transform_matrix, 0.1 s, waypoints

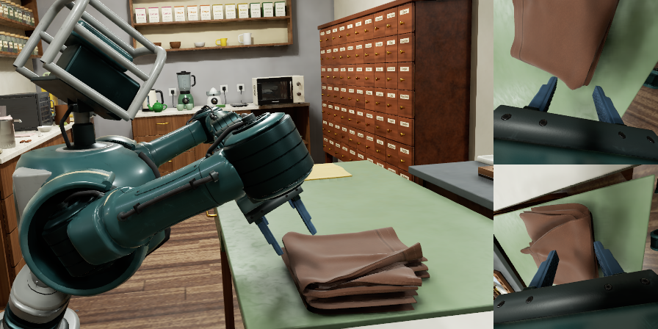R 389 -88 930, 46 -1 -89, -89 1 -46, 60. L 401 100 928, 45 -1 -89, -89 3 -45, 60. Base. Camera 176 -961 1238, 15 97 -18, 99 -16 -6
right matrix: -0.017 -0.889 0.457 0.389 -1.000 0.013 -0.012 -0.088 0.005 -0.457 -0.890 0.930; gripper: 0.060
left matrix: -0.029 -0.890 0.455 0.401 -1.000 0.029 -0.008 0.100 -0.006 -0.455 -0.891 0.928; gripper: 0.060
base: 0.000 0.000 0.000

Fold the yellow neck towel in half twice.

right matrix: -0.017 -0.910 0.415 0.393 -1.000 0.013 -0.012 -0.087 0.006 -0.415 -0.910 0.944
left matrix: -0.030 -0.911 0.412 0.406 -1.000 0.028 -0.011 0.100 -0.002 -0.412 -0.911 0.942
base: 0.001 0.000 0.001
